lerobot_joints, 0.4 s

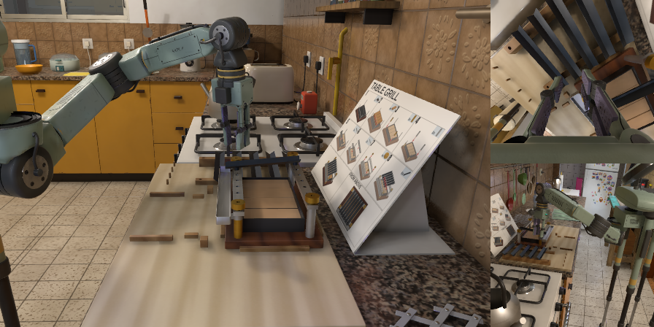R joints -59 113 70 97 -111 -105 95, 703 54 127, 7 6 -100, 66 -75 0, 33. Torso joints 578. Base. Camera 481 -860 401, 25 91 -34, 97 -26 1
{"j1.pos": -58.9, "j2.pos": 112.9, "j3.pos": 70.0, "j4.pos": 96.7, "j5.pos": -110.8, "j6.pos": -105.0, "j7.pos": 94.7, "grip.pos": 27, "t1.pos": 578.3, "forward.pos": 0.0, "left.pos": 0.0, "turn_left.pos": 0.0}

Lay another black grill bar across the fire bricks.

{"j1.pos": -67.4, "j2.pos": 113.4, "j3.pos": 73.9, "j4.pos": 100.6, "j5.pos": -111.6, "j6.pos": -102.4, "j7.pos": 69.6, "grip.pos": 27, "t1.pos": 577.8, "forward.pos": 0.0, "left.pos": 0.2, "turn_left.pos": 0.0}
